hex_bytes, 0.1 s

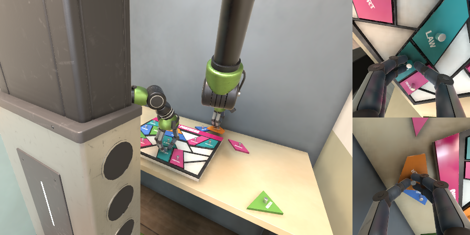R 269 412 891, 0 100 0, -66 0 -75, 0, tips 0 -9 145, 12 8 147, -12 9 146. L -6 423 646, -2 100 -9, 85 6 52, 13, tips 0 14 145, 12 -16 147, -12 -16 146. Base. Camera 1267, 3 40 92, 100 -8 0

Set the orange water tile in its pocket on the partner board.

800800800800800800FFF800800800800800800800800800800800800800800800CE0800814801800800800800800800800800800
